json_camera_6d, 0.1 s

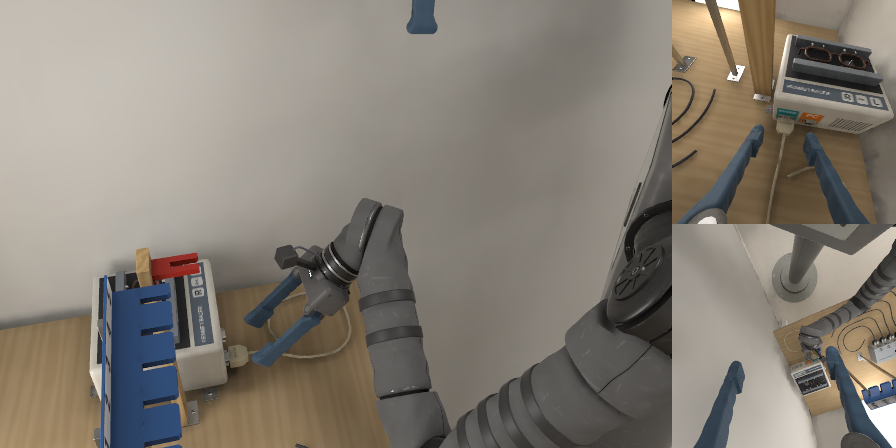R 100 -276 827, 0 75 66, 0 66 -75, 124. L -114 173 1034, -68 65 34, -24 -64 73, 62. Camera 883, 0 -75 -66
{"right": {"position": [0.100, -0.276, 0.827], "rotation": [1.000, 0.006, -0.001, -0.005, 0.658, -0.753], "gripper": 0.124}, "left": {"position": [-0.114, 0.173, 1.034], "rotation": [-0.695, -0.410, -0.591, -0.243, -0.640, 0.729], "gripper": 0.062}}

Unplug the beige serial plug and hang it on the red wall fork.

{"right": {"position": [0.099, -0.276, 0.827], "rotation": [1.000, 0.006, -0.001, -0.004, 0.657, -0.753], "gripper": 0.124}, "left": {"position": [-0.136, 0.194, 1.045], "rotation": [-0.696, -0.409, -0.590, -0.241, -0.641, 0.728], "gripper": 0.062}}
